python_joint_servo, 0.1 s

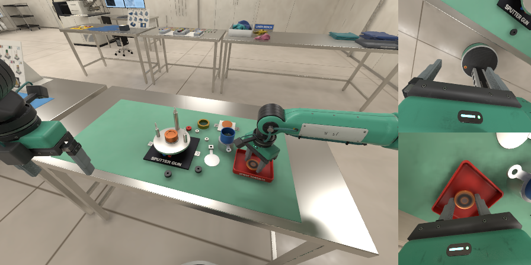R joints 93 52 -100 121 -92 83 -49, 482 -217 21, -1 0 -100, 88 48 -1, 50. L joints 106 72 -76 138 116 -105 70, 347 299 207, 0 0 -100, 0 -100 0, 110. Torso joints 547. Camera 137 -2 503, 74 -2 -68, -3 -100 0
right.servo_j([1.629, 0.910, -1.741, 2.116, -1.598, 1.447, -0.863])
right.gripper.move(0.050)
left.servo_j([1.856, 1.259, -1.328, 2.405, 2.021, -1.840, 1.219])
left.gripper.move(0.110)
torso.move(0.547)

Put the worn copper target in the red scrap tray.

right.servo_j([1.626, 0.912, -1.741, 2.116, -1.599, 1.441, -0.866])
right.gripper.move(0.065)
